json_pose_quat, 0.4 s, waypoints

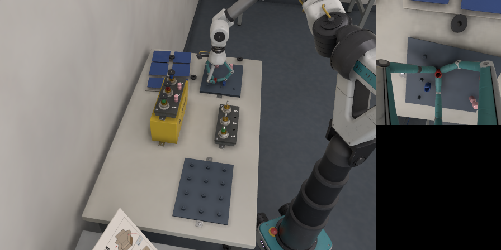R 172 -654 -7, 0 0 -100, -75 -67 0, 12, tips 0 -12 168, 10 6 168, -11 7 168. Base. Camera 743 461 1063, -25 -63 -74, -94 35 2
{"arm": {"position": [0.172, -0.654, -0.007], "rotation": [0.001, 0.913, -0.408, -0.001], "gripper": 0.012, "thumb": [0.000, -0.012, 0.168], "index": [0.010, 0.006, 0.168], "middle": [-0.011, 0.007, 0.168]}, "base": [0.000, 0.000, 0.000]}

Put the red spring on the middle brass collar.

{"arm": {"position": [0.175, -0.645, 0.014], "rotation": [0.000, 0.911, -0.412, -0.002], "gripper": 0.000, "thumb": [0.000, -0.010, 0.165], "index": [0.005, 0.003, 0.164], "middle": [-0.007, 0.004, 0.165]}}
